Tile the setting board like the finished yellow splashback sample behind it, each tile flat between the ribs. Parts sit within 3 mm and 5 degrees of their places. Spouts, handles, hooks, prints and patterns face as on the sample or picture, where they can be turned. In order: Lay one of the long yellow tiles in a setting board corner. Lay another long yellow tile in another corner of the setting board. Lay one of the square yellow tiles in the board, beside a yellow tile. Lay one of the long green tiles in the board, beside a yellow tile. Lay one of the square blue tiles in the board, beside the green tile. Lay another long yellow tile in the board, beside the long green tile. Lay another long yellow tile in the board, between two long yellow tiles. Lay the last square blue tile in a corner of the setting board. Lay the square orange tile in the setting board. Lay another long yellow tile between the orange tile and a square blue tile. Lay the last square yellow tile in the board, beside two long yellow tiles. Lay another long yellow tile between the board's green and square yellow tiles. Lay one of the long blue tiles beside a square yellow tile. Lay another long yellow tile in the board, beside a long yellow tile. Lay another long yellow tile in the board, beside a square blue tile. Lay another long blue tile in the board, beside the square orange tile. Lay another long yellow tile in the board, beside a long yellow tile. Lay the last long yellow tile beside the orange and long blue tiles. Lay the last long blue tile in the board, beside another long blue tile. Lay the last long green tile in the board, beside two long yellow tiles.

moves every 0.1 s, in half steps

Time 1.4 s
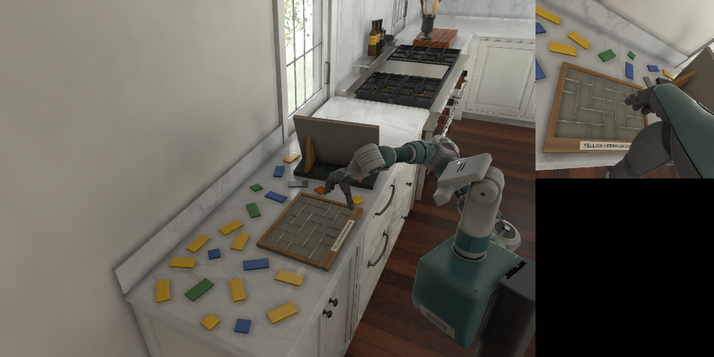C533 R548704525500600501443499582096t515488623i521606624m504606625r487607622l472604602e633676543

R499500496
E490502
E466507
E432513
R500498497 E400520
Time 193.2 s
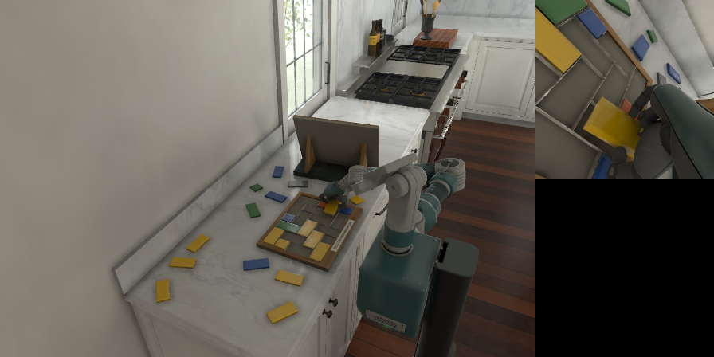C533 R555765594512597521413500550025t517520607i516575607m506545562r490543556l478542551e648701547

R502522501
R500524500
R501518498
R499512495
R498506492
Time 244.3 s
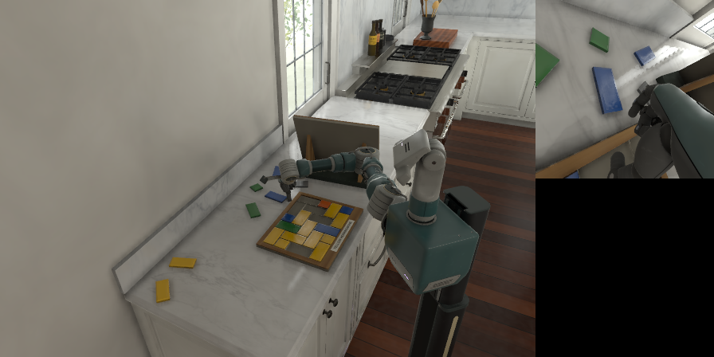C533 R506759608511599501484501599033t516514609i515580610m506544574r490540566l479539560e588713598

R479500532499538506500
R479498532501538504500e457494500
R479498532501538504500
R479498534501538506500
R481498533501538506500
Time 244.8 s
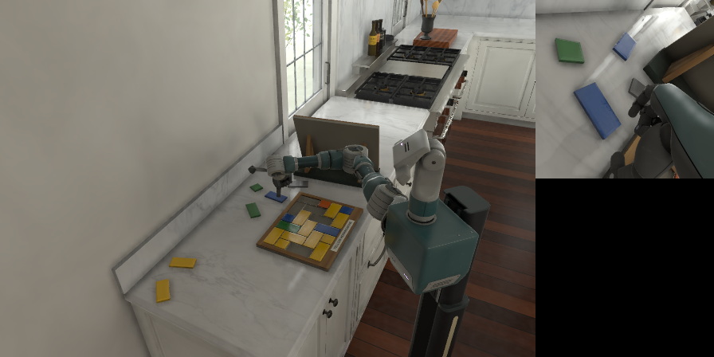C533 R499759618506600498520501598033t516514609i515580610m506544574r490540566l479539560e576710598

R480498531501536506500
R480498531503536505500
R480500531503536503500
R482504529503534503500
R485510526503530503500
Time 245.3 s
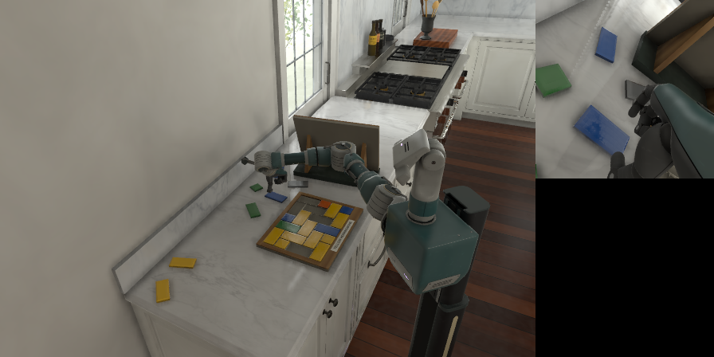C533 R493760627501600499550500586033t516514609i515580610m506544574r490540566l479539560e564705596

R491520516503522503500
R496528509502512502500
R500520502
R502506500500502502500
hold
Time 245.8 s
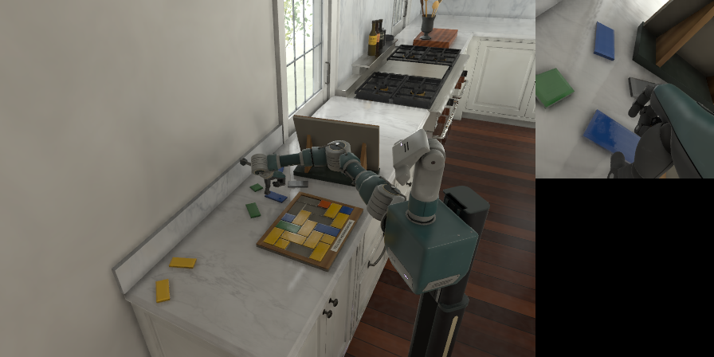C533 R492765629500600500558500582033t516514609i515580610m506544574r490540566l479539560e560703595

hold
hold
hold
R505498497
hold
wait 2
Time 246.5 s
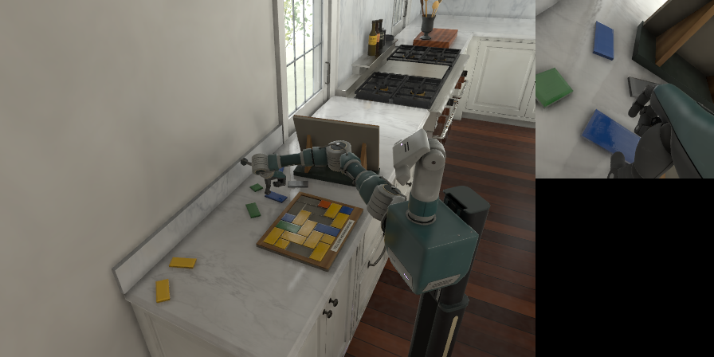C533 R492765629500600500558500582033t516514609i515580610m506544574r490540566l479539560e560704595

R510522498
R516546498
R518550498
R512538499500502500500
R508524498
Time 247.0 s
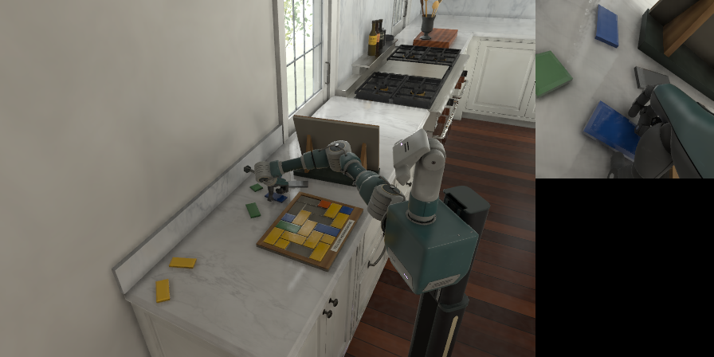C533 R495775629500600500558500581033t516514609i515580610m506544574r490540566l479539560e561704595

R503512497500500500500
R503504497
Ri500500501
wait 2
Rt501504497i501495498
hold
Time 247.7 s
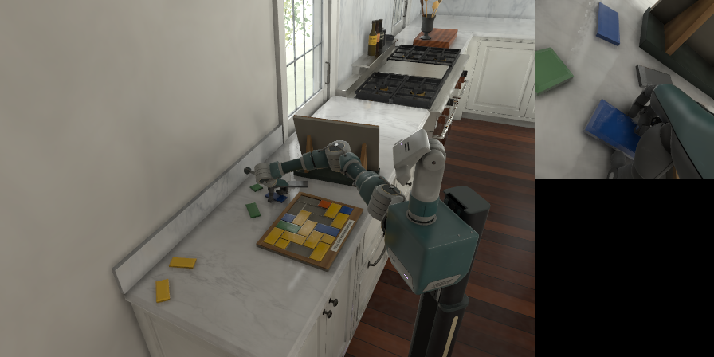C533 R495776629500600500558500582030t516516608i516577608m506544574r490540566l479539560e560704595

Rt501504498
Rt500501500
Rt500505499i501495499m500499499r500500499l500500499
Rt500511498i501489497m500500497r500500497l500500497
Rt501515496i502486495
Rm500500497r500500497l501500497
R503490497t501515496i502486495m500500497r500500497l501501497
